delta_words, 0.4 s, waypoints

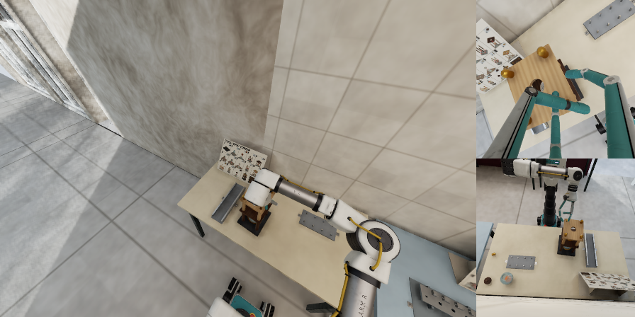R 155 769 450, 30 85 44, -1 46 -89, 58, tips 0 53 154, 23 13 200, -23 13 200. Base. Camera 1146, 0 71 70, 100 0 0

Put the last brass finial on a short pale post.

R right 151 down 47 near 43 tipnear 15 ccw 14 tipright 7t500500500i500500500m500500500 B500500500
